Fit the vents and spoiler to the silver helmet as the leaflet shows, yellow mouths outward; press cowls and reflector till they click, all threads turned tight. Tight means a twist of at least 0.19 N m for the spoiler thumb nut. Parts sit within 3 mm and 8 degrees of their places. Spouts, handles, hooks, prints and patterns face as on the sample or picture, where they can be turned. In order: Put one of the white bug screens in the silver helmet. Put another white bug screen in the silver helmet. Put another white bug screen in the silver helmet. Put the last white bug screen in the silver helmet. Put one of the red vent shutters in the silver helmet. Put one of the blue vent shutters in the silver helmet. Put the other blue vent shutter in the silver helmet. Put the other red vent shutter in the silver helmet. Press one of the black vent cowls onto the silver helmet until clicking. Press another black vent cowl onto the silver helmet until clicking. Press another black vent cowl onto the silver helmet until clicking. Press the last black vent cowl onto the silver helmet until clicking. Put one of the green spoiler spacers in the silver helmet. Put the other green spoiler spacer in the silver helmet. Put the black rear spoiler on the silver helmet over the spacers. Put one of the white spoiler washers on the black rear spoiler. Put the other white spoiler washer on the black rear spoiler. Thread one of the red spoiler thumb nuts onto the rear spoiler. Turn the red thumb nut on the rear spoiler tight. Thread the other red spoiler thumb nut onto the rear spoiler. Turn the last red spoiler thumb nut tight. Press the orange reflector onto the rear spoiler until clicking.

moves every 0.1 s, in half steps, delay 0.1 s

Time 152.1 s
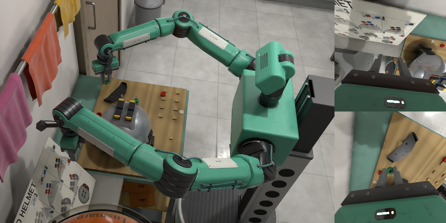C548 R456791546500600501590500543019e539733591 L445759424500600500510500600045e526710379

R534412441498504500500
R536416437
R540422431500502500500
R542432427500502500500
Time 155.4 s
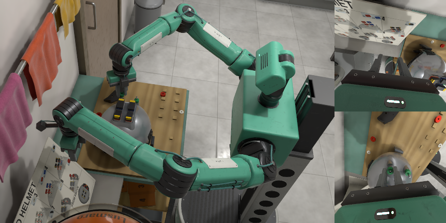C548 R476774511500600500591500541019e538721581 L445759424500600500510500600045e526709379

R504510502
R504510500
R502508500
R502508502
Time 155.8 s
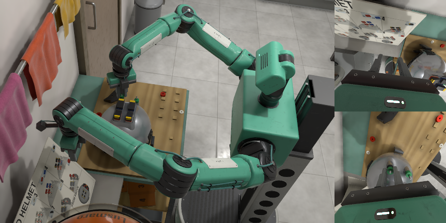C548 R476776511500600500591500541019e538722581 L445759424500600500510500600045e526709379

R502508502
R502508502
R502508500
R502508500
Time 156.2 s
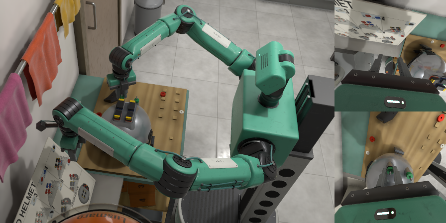C548 R476778511500600500591500541019e538723582 L445759424500600500510500600045e526709379

R504506502
hold
hold
hold
